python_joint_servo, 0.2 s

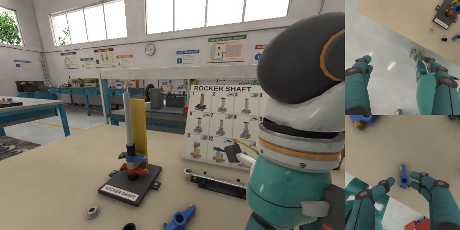R joints 66 45 -64 123 75 -98 149, 318 -106 63, -6 -3 -100, 48 -88 0, 32, tips 0 -25 146, 12 24 147, -12 24 147. L joints 90 115 -54 126 -58 102 -42, 271 381 344, 0 1 -100, 16 -99 -1, 126, tips 0 75 145, 12 -74 147, -12 -74 147. Torso joints 480. Base. Head 5 15. Camera 201 8 283, 96 8 -26, 9 -100 0
right.servo_j([1.159, 0.791, -1.112, 2.155, 1.304, -1.705, 2.605])
right.gripper.move(0.032)
right.move_thumb(0.000, -0.025, 0.146)
right.move_index(0.012, 0.024, 0.147)
right.move_middle(-0.012, 0.024, 0.147)
left.servo_j([1.579, 2.003, -0.948, 2.199, -1.017, 1.773, -0.734])
left.gripper.move(0.126)
left.move_thumb(0.000, 0.075, 0.145)
left.move_index(0.012, -0.074, 0.147)
left.move_middle(-0.012, -0.074, 0.147)
torso.move(0.480)
base.move(0.000, 0.000, 0.000)
head.move(0.086, 0.260)

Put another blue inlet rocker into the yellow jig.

right.servo_j([1.157, 0.793, -1.112, 2.156, 1.303, -1.704, 2.605])
right.gripper.move(0.031)
right.move_thumb(0.000, -0.023, 0.146)
right.move_index(0.012, 0.022, 0.147)
right.move_middle(-0.012, 0.022, 0.147)
